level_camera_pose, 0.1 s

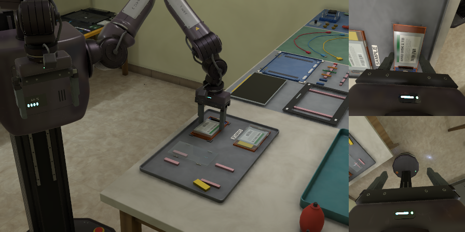R -281 476 878, 0 100 0, -86 0 -52, 110. L 135 758 1289, 0 100 -3, -84 2 54, 69. Base. Camera 785, 0 49 87, 100 -1 0
R430619470500600500414500448110 L534690572500600497416502554069 B500500500

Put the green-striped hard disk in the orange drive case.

L534690573498600496416500554059
